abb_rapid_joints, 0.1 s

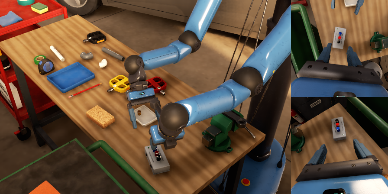R joints -12 28 74 40 -81 118, 629 52 92, 17 69 -70, 97 -24 0, 86. L joints 8 51 53 26 -112 76, 671 214 154, -11 -42 -90, -97 24 0, 51. Torso joints 671. Base. Camera 1100 856 988, -39 -67 -64, -86 51 -2
T_ROB_R: MoveAbsJ [-12.4,28.4,74.4,40.4,-81.1,118.1], vmax, fine, tool0;
T_ROB_R: g_MoveTo 85.7;
T_ROB_L: MoveAbsJ [8.5,50.8,53.3,25.6,-112.5,75.8], vmax, fine, tool0;
T_ROB_L: g_MoveTo 50.7;
Set_torso [670.8];
Set_base [0.0,0.0,0.0];

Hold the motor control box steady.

Stop;
